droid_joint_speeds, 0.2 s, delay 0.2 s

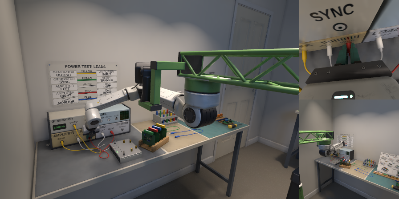R joints -1 97 -112 77 -118 65 90, 909 331 51, 62 0 -78, 0 -100 0, 14. Torso joints 335. Base. Camera -114 539 548, 82 -53 -24, -54 -84 4

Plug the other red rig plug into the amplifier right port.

[-0.02, -0.01, 0.00, -0.02, 0.02, 0.03, 0.02, 0.75, 0.000, 0.000, 0.000, 0.00]
